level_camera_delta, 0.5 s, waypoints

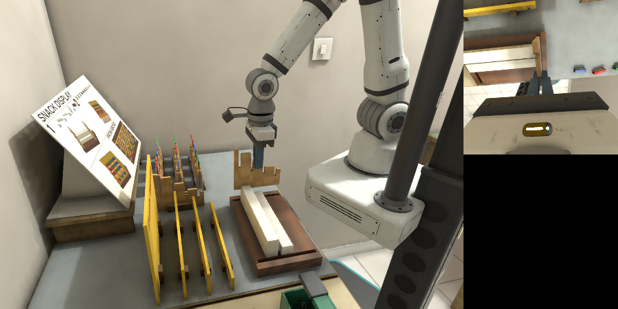R 75 388 715, 0 100 0, -23 0 97, 5. Base. Camera 537, 0 45 89, 100 0 0

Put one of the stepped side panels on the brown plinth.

R499535500500500500495 B500500500
